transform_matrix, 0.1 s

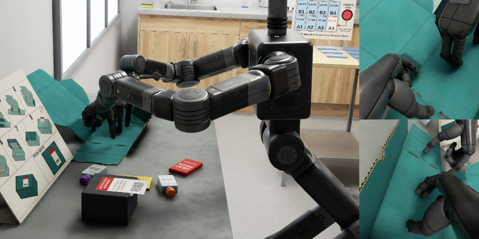R 513 -28 867, 0 0 -100, 35 94 0, 55, tips 15 12 124, 24 83 125, 6 81 125, -10 40 66, -21 39 60. L 563 100 889, -12 -16 -98, -77 64 -1, 50, tips 15 -2 124, 15 -91 126, 6 -44 75, -10 -40 66, -21 -39 60. Base. Camera 332 1827 1490, -1 -95 -30, -100 -1 4
right matrix: -0.938 0.346 0.002 0.513 0.346 0.938 0.001 -0.028 -0.001 0.002 -1.000 0.867; gripper: 0.055; thumb: 0.015 0.012 0.124; index: 0.024 0.083 0.125; middle: 0.006 0.081 0.125; ring: -0.010 0.040 0.066; little: -0.021 0.039 0.060
left matrix: -0.628 -0.769 -0.118 0.563 -0.753 0.639 -0.159 0.100 0.197 -0.011 -0.980 0.889; gripper: 0.050; thumb: 0.015 -0.002 0.124; index: 0.015 -0.091 0.126; middle: 0.006 -0.044 0.075; ring: -0.010 -0.040 0.066; little: -0.021 -0.039 0.060
base: 0.000 0.000 0.000

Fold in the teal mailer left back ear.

right matrix: -0.941 0.339 -0.007 0.511 0.339 0.941 -0.009 -0.027 0.004 -0.011 -1.000 0.854; gripper: 0.054; thumb: 0.012 0.018 0.124; index: 0.024 0.088 0.126; middle: 0.007 0.085 0.126; ring: -0.010 0.040 0.067
left matrix: -0.628 -0.769 -0.115 0.566 -0.752 0.639 -0.163 0.098 0.199 -0.016 -0.980 0.884; gripper: 0.051; thumb: 0.015 -0.001 0.125; index: 0.014 -0.093 0.125
